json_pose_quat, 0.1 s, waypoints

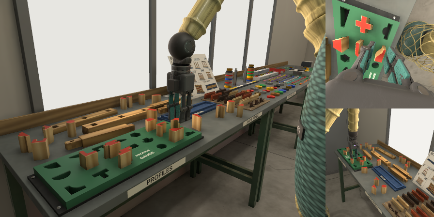R 532 -183 105, 0 0 -100, -94 35 0, 34. Base. Camera 300 518 354, 37 -88 -29, -92 -39 1
{"arm": {"position": [0.532, -0.183, 0.105], "rotation": [0.002, -0.569, 0.822, 0.001], "gripper": 0.034}, "base": [0.000, 0.000, 0.000]}

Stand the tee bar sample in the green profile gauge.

{"arm": {"position": [0.525, -0.239, 0.115], "rotation": [-0.002, -0.573, 0.820, 0.001], "gripper": 0.050}, "base": [0.000, 0.000, 0.001]}
